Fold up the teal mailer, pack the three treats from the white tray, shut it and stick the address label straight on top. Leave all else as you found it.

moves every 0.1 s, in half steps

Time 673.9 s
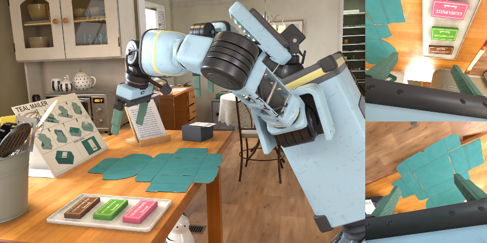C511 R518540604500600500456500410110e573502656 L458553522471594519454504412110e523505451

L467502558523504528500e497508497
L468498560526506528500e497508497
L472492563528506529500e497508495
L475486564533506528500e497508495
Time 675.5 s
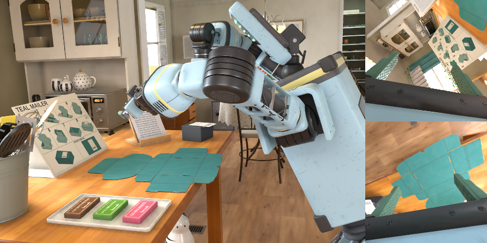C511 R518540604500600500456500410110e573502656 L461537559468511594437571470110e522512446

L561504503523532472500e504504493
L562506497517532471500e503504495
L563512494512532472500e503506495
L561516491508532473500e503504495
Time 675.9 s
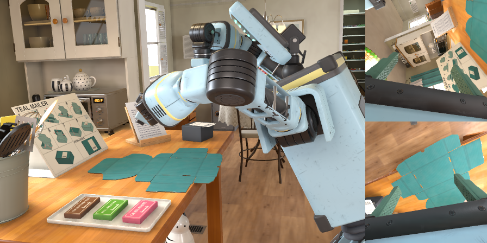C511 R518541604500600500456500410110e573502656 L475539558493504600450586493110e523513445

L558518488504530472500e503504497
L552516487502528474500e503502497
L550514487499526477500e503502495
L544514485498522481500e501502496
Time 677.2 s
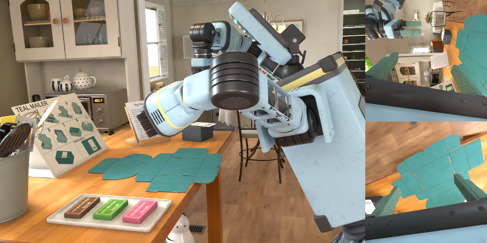C511 R518540604500600500456500410110e573502656 L493544552525503597477597503110e524514443

R475504429454524494460 L500500500500500500460
R462496405439536490460 L498502500500500500460
R453482397427546486460e472544506 L498500500500500500460
R443462399421554478460e470546504 L500500500500500500460
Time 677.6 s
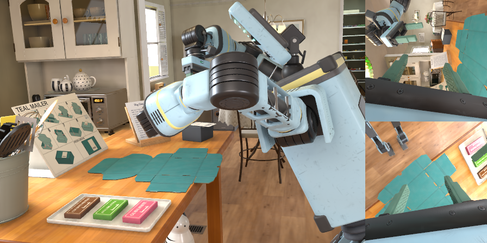C511 R511539586501591459434470431066e567510656 L493544552525503597477597503066e524514443

R431446407416558471460e470552504 L498498500502498500460
R417432424413562466460 L476494488506484499460
R403424448415564460463 L452490477513466499463
R391418474414564454500 L440490468519454498500
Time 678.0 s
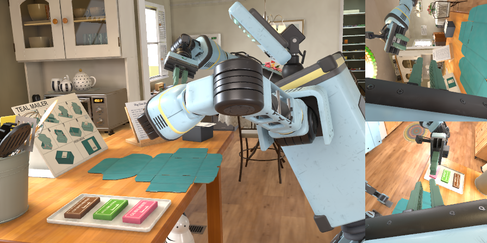C511 R493526570489551415407465491008e560521656 L487543550513498599476597505009e527519438

R381420500415564450500 L439496470520452494500
R373432529418562447500 L448508484517456487500
R371446553420558447500 L459520499512464482500
R385468566427552451500e493532503 L477528520506476481500
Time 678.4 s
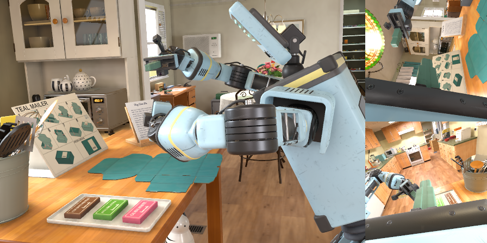C511 R467511574458506409410513542000e556532655 L476545546480486597482598510000e530539430

R400482572436546455500 L489530530502484482500
R417492568447538462500 L493526529499490485500
R439502554459528472500 L490520525498492489500
R458506542471520481500 L490514525495496493500
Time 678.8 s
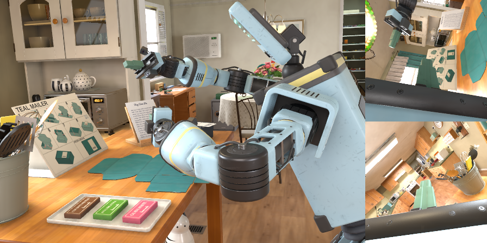C511 R449509588434488426433554550000e555535655 L474550552470489595492599509000e526559431

R465510539475516482500 L489518522493498492500
R467510538475516482500 L487516520493498492500
R467510536477516483500 L489518520493496492500
R469508536477516485500 L489516520493496492500
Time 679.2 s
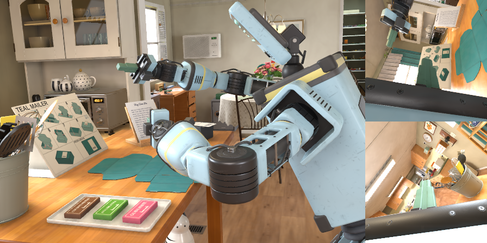C511 R442511596424484437447571546000e555537655 L472554557468495595497600504000e521560435

R472510535479516485500 L488518518493498494500
R476516534479514485500 L486518517491500494500
R478514532479512485500 L486520517489500493500
R478516534479512485500 L484520517489498493500
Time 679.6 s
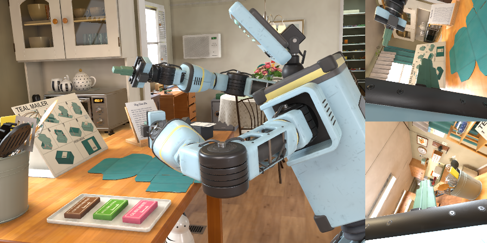C511 R436514603416484448461584538000e554538655 L469558561467503594502600498000e517557438

R478514532481514485500 L484522517489498493500
R478516532481514485500 L485520519489500495500
R478518536475516482500 L485522521487500495500
R474534552464520476500 L481532531481502492500
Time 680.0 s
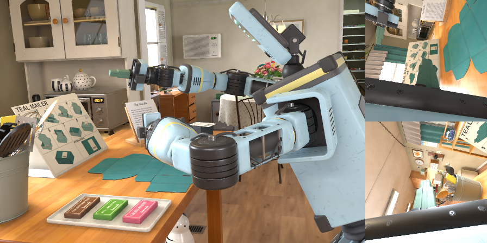C511 R432518611409487460474593526000e554537654 L466562565467512593506599489000e512555442

R471544565456526470500 L479540538474506490500
R470552571452530467500 L480542543470508489500e459478548
R477558567451530464500 L490540543465512490500
R486568562449532462500 L501538543463516492500
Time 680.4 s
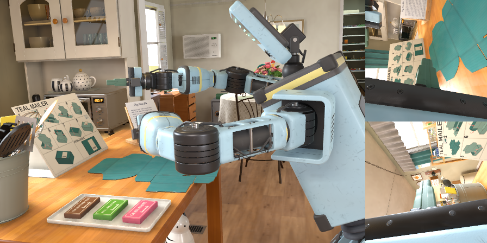C511 R426529625402499482500600494000e555532653 L462571574474535590512594467000e503550453

R493574560449532462500 L507534541462518494500
R501584558448534460500 L509536541458522497500
R510594557444538457500e496496491 L510540539453524498500
R522606550441542452500e494530507 L509546541449526497500e460474596
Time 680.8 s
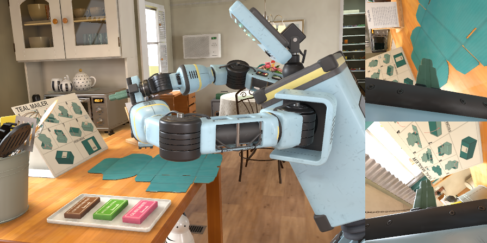C511 R425544637402521501519589458000e555528650 L463578582487558580508581442000e495546468

R538626541435546444500 L507560541441528499500e465464613
R557630529433548440500 L505564540434530502500
R573628514436550439500 L504566538434526502500
R586626499438550437500 L508560530440522503500
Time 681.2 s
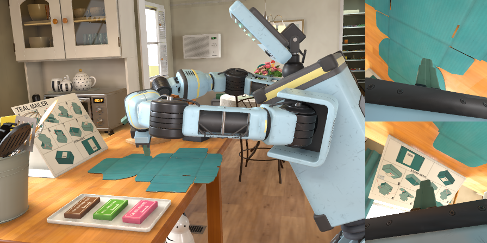C511 R437574645427567512523541411000e553536652 L465593592503591542490542410000e488540495

R598610483443550434500 L507542522448518503500
R607592473449546433500 L508524512462512504500
R611574463456542433500e495518495 L505510505481506502500
R605552462463536438500e493512494 Le500492510
